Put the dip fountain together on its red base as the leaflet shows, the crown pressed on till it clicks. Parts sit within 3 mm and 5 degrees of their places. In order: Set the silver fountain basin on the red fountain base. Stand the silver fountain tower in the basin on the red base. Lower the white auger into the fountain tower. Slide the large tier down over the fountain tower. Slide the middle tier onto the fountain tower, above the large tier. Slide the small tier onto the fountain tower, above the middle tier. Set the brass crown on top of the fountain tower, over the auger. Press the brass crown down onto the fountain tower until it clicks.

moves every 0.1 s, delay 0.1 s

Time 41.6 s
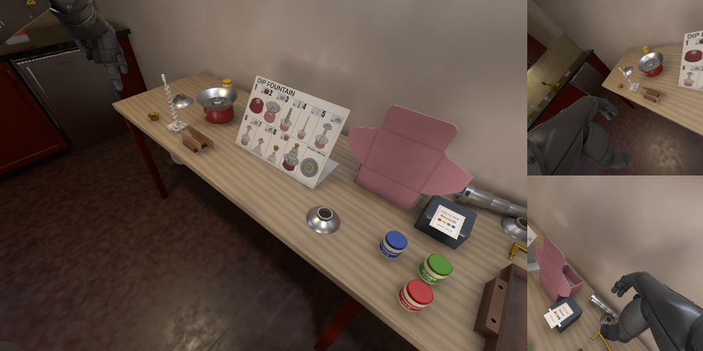C544 R659555322488595529530476592060t515509625i523584626m506584625r490540566l479539559e640571236 L417550386498600500538501407070t515496624i524411626m506411626r490460566l479461560e391530299 E511545

B500443514
B500440514
B499439514
B499438515
B500439515
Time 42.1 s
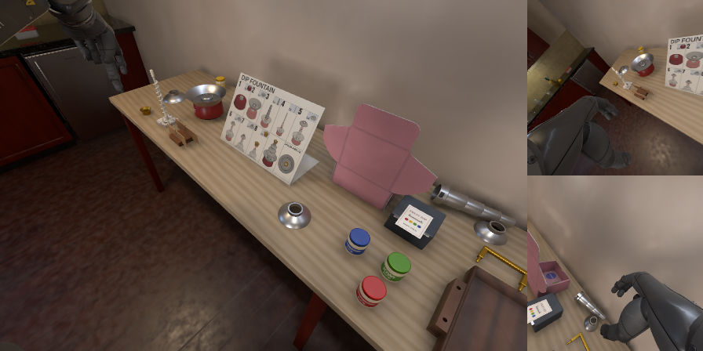C544 R659556322488595529530476592060t515509625i523584626m506584625r490540566l479539559e640571236 L417550386498600500538501407070t515496624i524411626m506411626r490460566l479461560e391530299 E511545

B500440514
B500443514
B500446513
B499451512
B499456510
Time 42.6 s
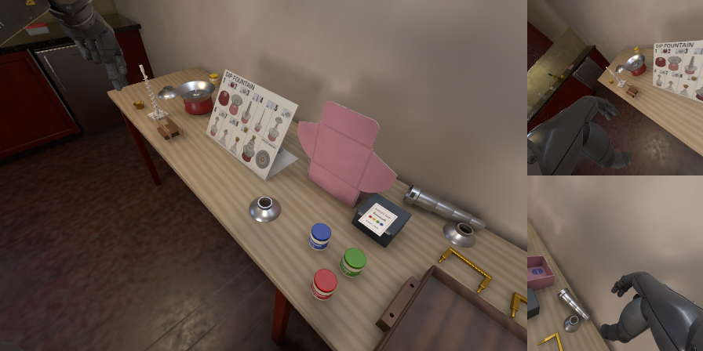C544 R659556322488595529530476592060t515509625i523584626m506584625r490540566l479539559e638571236 L417550386498600500538501407070t515496624i524411626m506411626r490460566l479461560e389530299 E511545

B500461509
B500467508
B500474507
B500481505
B500489502
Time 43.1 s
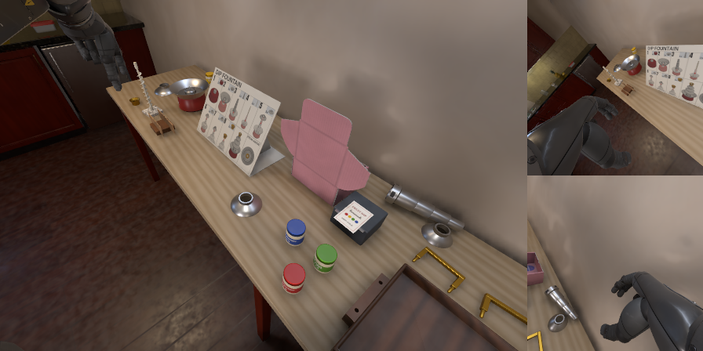C544 R659556322488595529530476592060t515509625i523584626m506584625r490540566l479539559e636571236 L416550386498600500538501407070t515496624i524411626m506411626r490460566l479461560e387531300 E511545

hold
hold
hold
hold
hold
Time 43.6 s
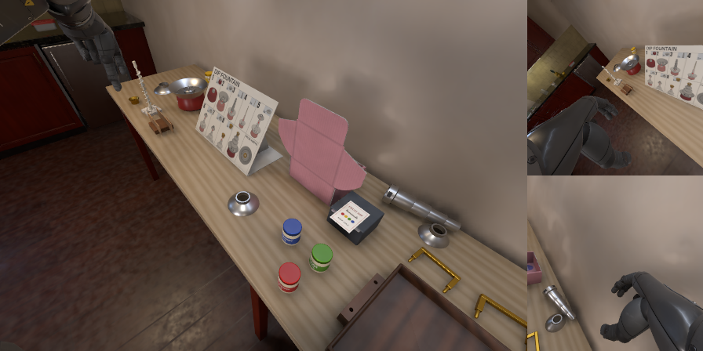C544 R659555322488595529530476592060t515509625i523584626m506584625r490540566l479539559e637571236 L417551386499600500538501407070t515496624i524411626m506411626r490460566l479461560e389530300 E511545

hold
hold
hold
hold
R492509505
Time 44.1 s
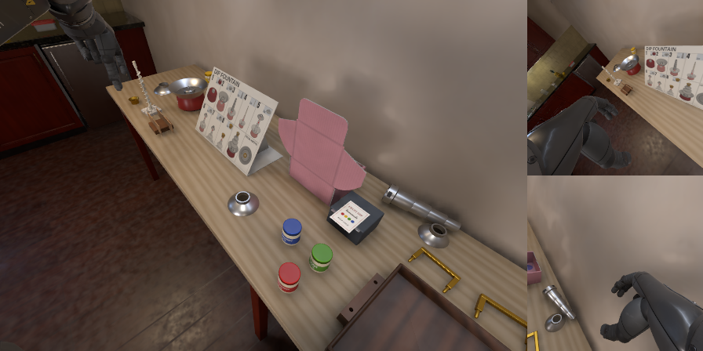C544 R659556322488595529530476592060t515509625i523584626m506584625r490540566l479539559e637571236 L417550386498600500538501407070t515496624i524411626m506411626r490460566l479461560e388530300 E511545

R485521512
R479533517501501501500
R477539519503503502500
R476544520504503502500
R478545520504503502500
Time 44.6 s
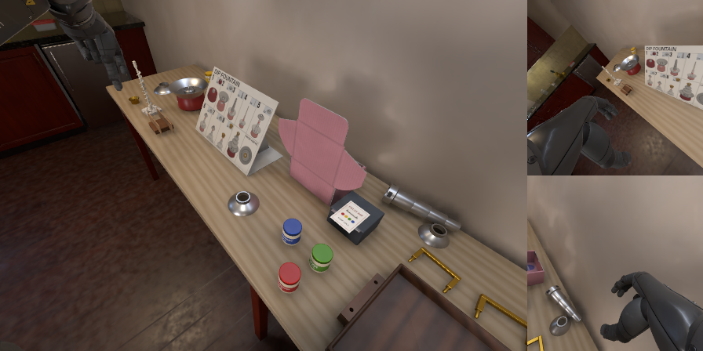C544 R651571330487594532533474591060t515509625i523584626m506584625r490540566l479539559e631585236 L417550386498600500538501407070t515496624i524411626m506411626r490460566l479461560e388530300 E511545

R480544520504504502500
R481545522505504502500
R483545523505504502500
R485547524504504502500
R487546524504503502500
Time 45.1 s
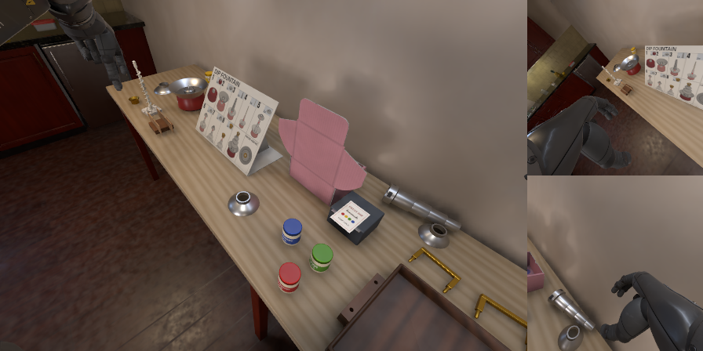C544 R641592340486591539539469587060t515509625i523584626m506584625r490540566l479539559e623598237 L417550386498600500538501407070t515496624i524411626m506411626r490460566l479461560e388530300 E511545

R488546525504503502500
R488545525504504502500
R489545526505504502500
R490545527505504502500
R490544527505504502500
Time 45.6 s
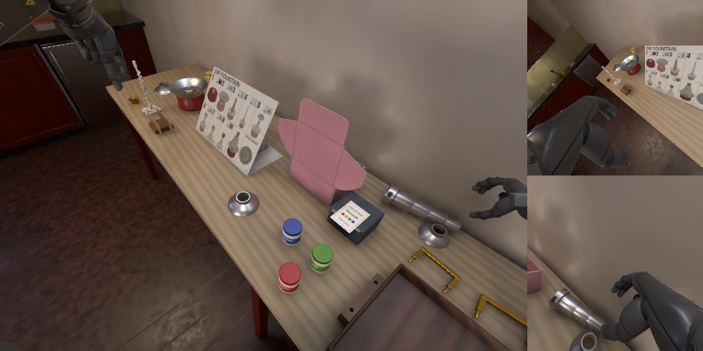C544 R634619355485587547546464581060t515509625i523584626m506584625r490540566l479539559e608613243 L417550386498600500538501407070t515496624i524411626m506411626r490460566l479461560e388530300 E511545

R491544527504504502500
R492543525504503502500
R493537522503503501500
R495529517502502501500
R498515510
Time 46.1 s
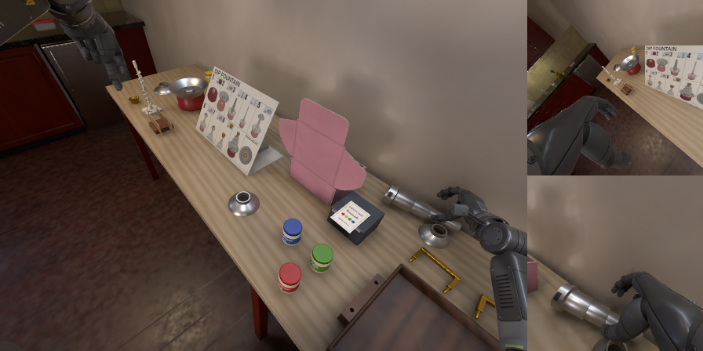C544 R630639368484584553552461576060t515509625i523584626m506584625r490540566l479539559e599617250 L417551386498600500538501407070t515496624i524411626m506411626r490460566l479461560e388530300 E511545

hold
R500499499
hold
hold
hold
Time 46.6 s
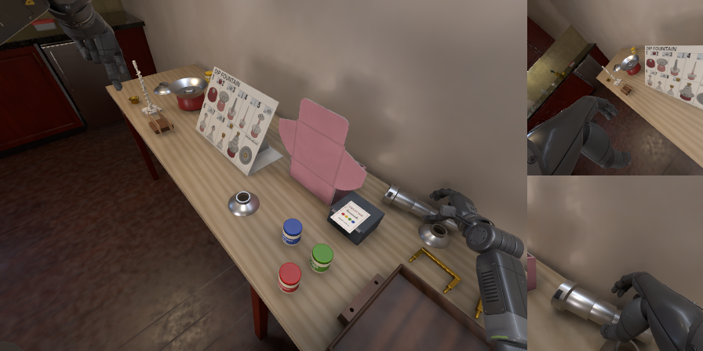C544 R629643371484583554553461576060t515509625i523584626m506584625r490540566l479539559e598617253 L417551386498600500538501407070t515496624i524411626m506411626r490460566l479461560e388530300 E511545

hold
R501499499
R502499499
hold
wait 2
R498505503
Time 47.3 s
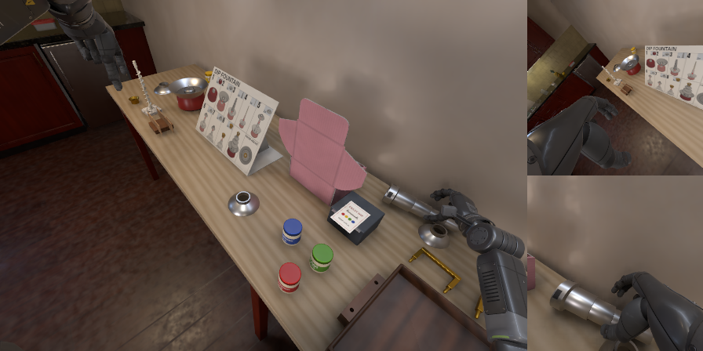C544 R630643371484583554553461576060t515509625i523584626m506584625r490540566l479539559e598616253 L417551386498600500538501407070t515496624i524411626m506411626r490460566l479461560e388530300 E511545

R497511506
R496514508
R497514509
R498514509
R499513507
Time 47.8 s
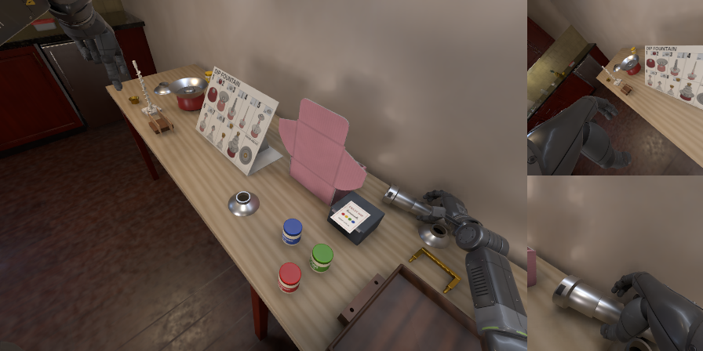C544 R628651375484583553553461576060t515509625i523584626m506584625r490540566l479539559e597615258 L417551386498600500538501407070t515496624i524411626m506411626r490460566l479461560e388530300 E511545

R499507504
R499503501
hold
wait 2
Rt500505500i500495500m500494500
Rt500511500i500490500m500489500
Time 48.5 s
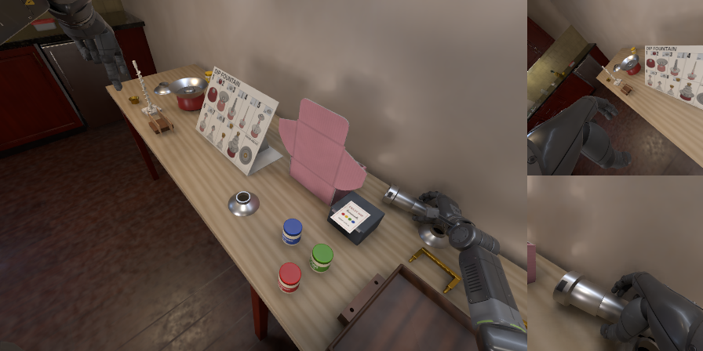C544 R628653377484583554553461576060t515509625i523584626m506584625r490540566l479539559e596615259 L417551386498600500538501407070t515496624i524411626m506411626r490460566l479461560e388530300 E511545

Rt500511500i500489500m500488500
Rt500511500m500495500
Rt500500499i500499500m500499500
Rt502518496i499491498m500492497r500500499l500500499
Rt503535489i498482495m499483494r500500497l500500497
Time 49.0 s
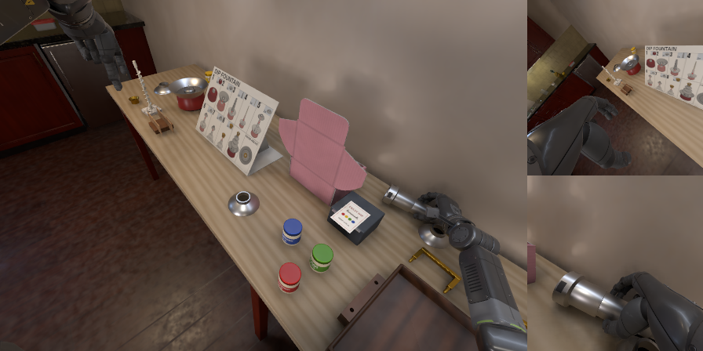C544 R628653377484583554553461576043t515517624i523575626m506575625r490540566l479539559e596615259 L417551386498600500538501407070t515496624i524411626m506411626r490460566l479461560e388530300 E511545

Rt505547481i498475493m499477491l501500497
Ri498476493r500500497
Rt505547480i498474492m499476491r500500497l501501498
Rl500500498
Rr500500497l500500498
Rt505543483i497476493m500478492r500500497l500500498
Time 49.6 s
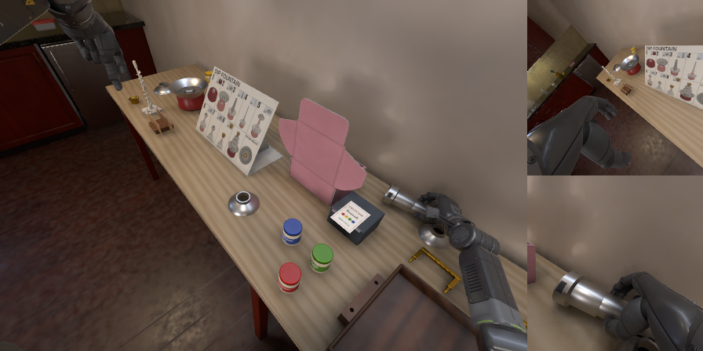C544 R628653377484583554553461576039t515519624i524574625m505573625r490540561l479540555e596615259 L417551386498600500538501407070t515496624i524411626m506411626r490460566l479461560e388530300 E511545

R500497499t504537487i498479495m501481493l500501498
R499486498t503533489i498481495m501483494r500501497l500501498
R498472498t502531491i498483496m500484495l500501498
R497462497500500499500t502529491i498484496m499485495
R496459496500499498500t503528493i498486497m499486496r499501499l500501499
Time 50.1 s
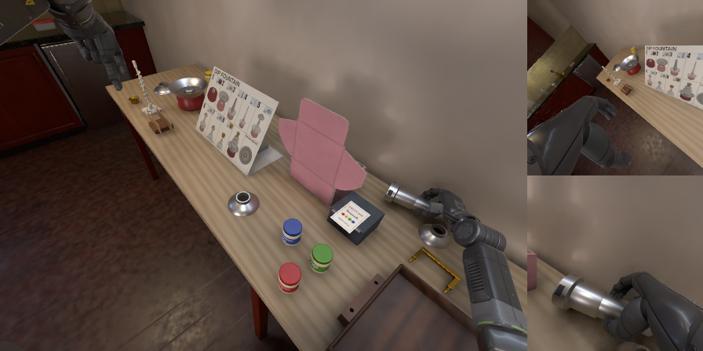C544 R627644376485583553552461576040t514519624i524573625m507574625r490541557l478541552e596616258 L417551386498600500538501407070t515496624i524411626m506411626r490460566l479461560e388530300 E511545

R494453495501496494500t504527493
R493447494502493489500t505533490i498483496m499484495r499501499
R489444492502492487500t505536488i498483495m499483494r500502499e511496494
R487444491502491487500t505539487i498481495m499482494e512494495
R483443489502491486500t505541485i498479494m499480493
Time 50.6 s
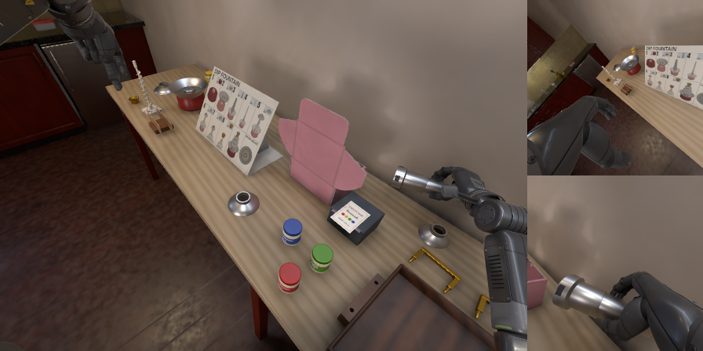C544 R622618373494584555536451579040t514518624i523573625m506573625r490543556l478542551e600614255 L417550386498600500538501407070t515496624i524411626m506411626r490460566l479461560e388530300 E511545

R480444488502491486500t505542484
R477447486501491487500
R475447484502491487500t505540486m500481493
R473449483502491486500t505539487i498481495m500482493
R470452482502491486500t505537488i498482495m500483494
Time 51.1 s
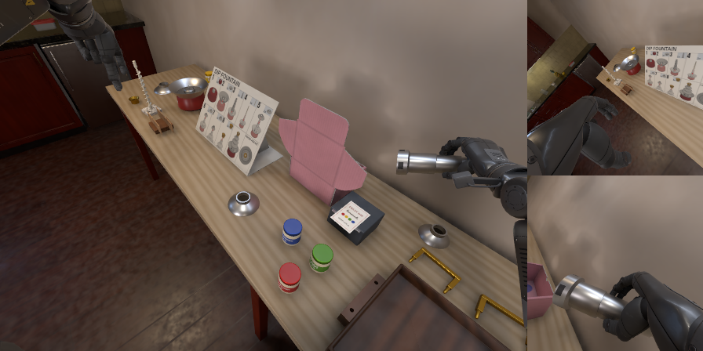C544 R611590366506582558509442581039t514518624i524572625m506573625r490543556l478542551e608609254 L417551386498600500538501407070t515496624i524411626m506411626r490460566l479461560e388530300 E511545

R468453481501491486500t504534489i498483495m500484494
R467454480501491487500t504533490i498484496m500485495
R466457479502491487500t503531491i498485496
R466459479502491487500m499486495
R469464481501492488500
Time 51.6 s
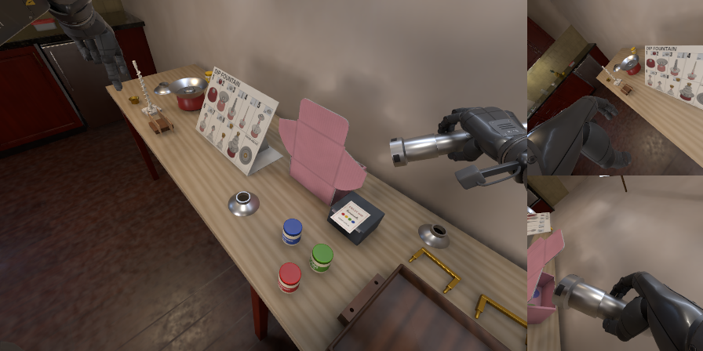C544 R594567355517576562482441578040t515518624i524572625m507573625r490543556l478542551e615600258 L417551386498600500538501407070t515496624i524411626m506411626r490460566l479461560e388530300 E511545

R476471484501494491500
R486483490500496495500t504534490i498484496m499484495
R495494496t504536489i498483496
R500499499t504536488m499483494
hold
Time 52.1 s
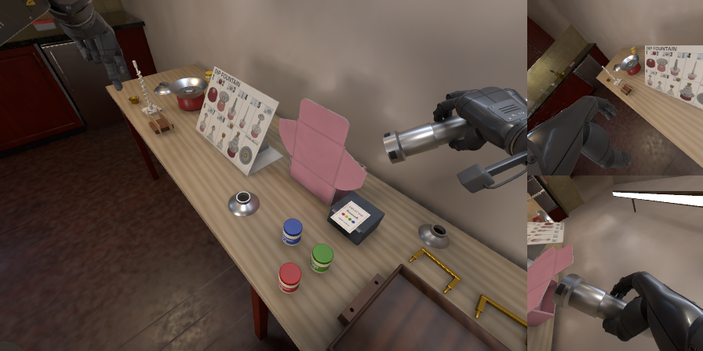C544 R587560351520575563472443577040t515518624i523573625m506573625r490543556l478542551e617596262 L417551386498600500538501407070t515496624i524411626m506411626r490460566l479461560e388530300 E511545

hold
R485499500501498496500i499482495
R468500502500496490500
R453500505500494486500
R446501508500493483500
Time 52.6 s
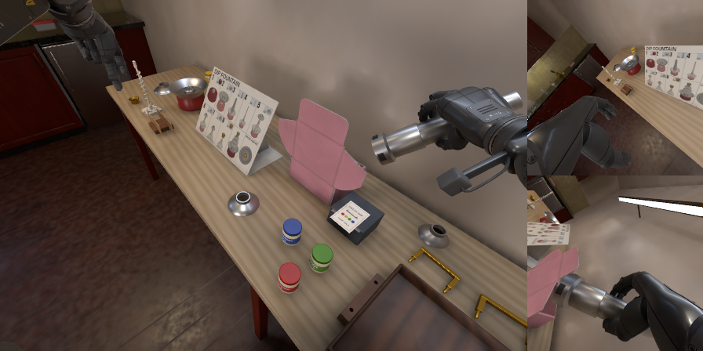C544 R576560353526572565461446575039t515518624i524573625m506573625r490543556l478542551e614595268 L417550386498600500538501407070t515496624i524411626m506411626r490460566l479461560e388530300 E511545

R442502510500492482500
R442502511500492482500
R443503511500492482500
R443503512500492482500
R445503512499492482500
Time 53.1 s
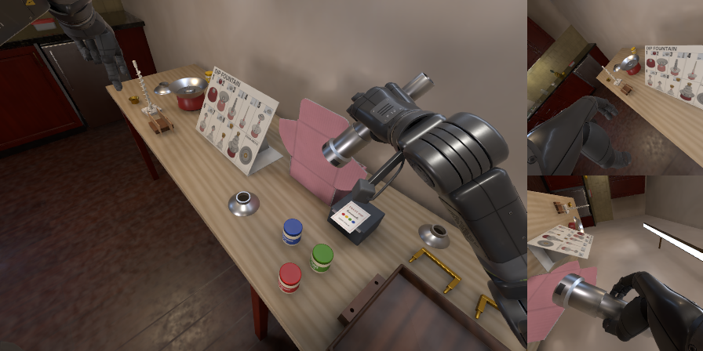C544 R547562358539561569436463568039t515518624i524573625m506573625r490543556l478542551e599590286 L417551386498600500538501407070t515496624i524411626m506411626r490460566l479461560e388530300 E511545

R445504513499492482500
R445504514500492482500
R445504514500492482500t503535489m500484494
R446504514500492483500
R448504514500492483500
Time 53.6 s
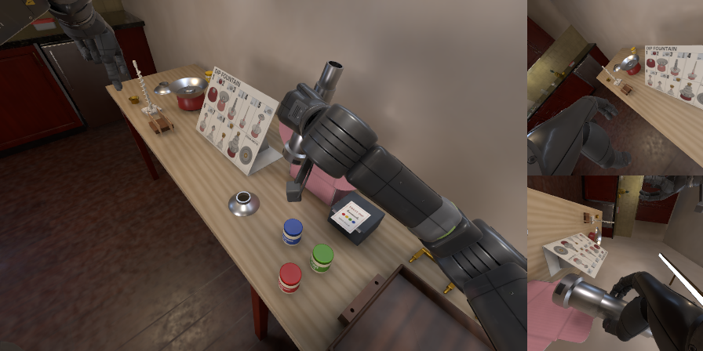C544 R521564365546548574421486559039t515518624i524573625m506573625r490543556l478542551e584584298 L417551386498600500538501407070t515496624i524411626m506411626r490460566l479461560e389530300 E511545

R454504513500493485500
R464502510500495488500
R480501505500497494500
hold
hold
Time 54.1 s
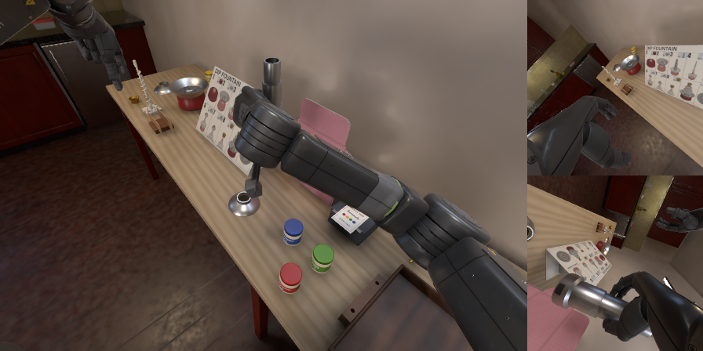C544 R502565371549538579415503552039t515518624i524573625m507573625r490543556l478542551e569576304 L418551386498600500538501407070t515496624i524411626m506411626r490460566l479461560e389530299 E511545

hold
hold
hold
hold
B500505499
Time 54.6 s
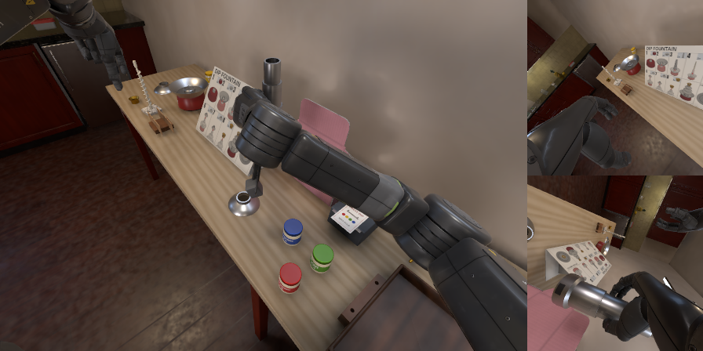C544 R502565371549538579414502552039t515518624i524573625m507573625r490543556l478542551e568577304 L417551386498600500538501407070t515496624i524411626m506411626r490460566l479461560e389530300 E511545

B501513498
R499498499500500499500 B502521496
B503529495
B504537494
B505543494
